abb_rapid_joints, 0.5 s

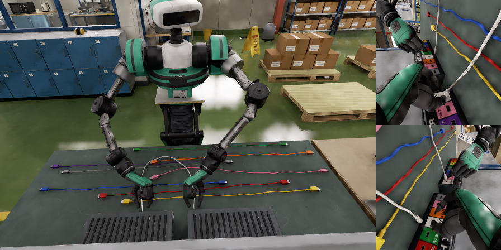R joints 37 38 -47 79 80 -34 -96, 602 -152 64, 70 0 -72, 1 100 0, 12, tips 15 28 124, 15 66 126, 6 44 74, -10 41 66, -21 39 59. L joints 66 33 -94 76 68 -12 -55, 605 48 60, 71 0 -71, 1 100 1, 12, tips 15 -28 125, 15 -66 126, 6 -44 74, -10 -40 66, -21 -39 59. Torso joints 337. Base. Camera 1079 38 795, -81 0 -59, 2 100 -3
T_ROB_R: MoveAbsJ [36.8,37.5,-46.9,78.7,80.0,-33.8,-96.0], vmax, fine, tool0;
T_ROB_R: g_MoveTo 12.2;
T_ROB_R: Set_thumb [14.7,27.6,123.9];
T_ROB_R: Set_index [15.3,65.9,125.6];
T_ROB_R: Set_middle [6.5,43.7,74.3];
T_ROB_R: Set_ring [-10.2,40.5,65.7];
T_ROB_R: Set_little [-21.2,39.1,59.4];
T_ROB_L: MoveAbsJ [66.4,32.9,-94.2,76.4,67.9,-12.3,-54.9], vmax, fine, tool0;
T_ROB_L: g_MoveTo 11.7;
T_ROB_L: Set_thumb [14.8,-27.9,124.7];
T_ROB_L: Set_index [15.0,-65.5,125.7];
T_ROB_L: Set_middle [6.1,-43.6,74.2];
T_ROB_L: Set_ring [-9.6,-39.7,65.7];
T_ROB_L: Set_little [-21.4,-39.1,59.3];
Set_torso [337.1];
Set_base [0.0,0.0,0.0];

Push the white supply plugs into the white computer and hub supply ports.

T_ROB_R: MoveAbsJ [36.8,37.6,-46.9,78.8,79.9,-33.9,-95.8], vmax, fine, tool0;
T_ROB_R: g_MoveTo 12.7;
T_ROB_R: Set_thumb [14.7,27.0,124.0];
T_ROB_R: Set_index [15.4,66.7,125.6];
T_ROB_R: Set_ring [-10.3,40.5,65.7];
T_ROB_R: Set_little [-21.6,39.1,59.5];
T_ROB_L: MoveAbsJ [67.7,29.8,-97.4,70.5,81.4,-9.4,-66.3], vmax, fine, tool0;
T_ROB_L: g_MoveTo 10.3;
T_ROB_L: Set_thumb [14.7,-28.6,124.3];
T_ROB_L: Set_index [14.8,-65.0,125.6];
T_ROB_L: Set_middle [6.0,-43.6,74.3];
T_ROB_L: Set_ring [-9.6,-39.7,65.6];
T_ROB_L: Set_little [-21.6,-39.1,59.3];
Set_torso [336.1];
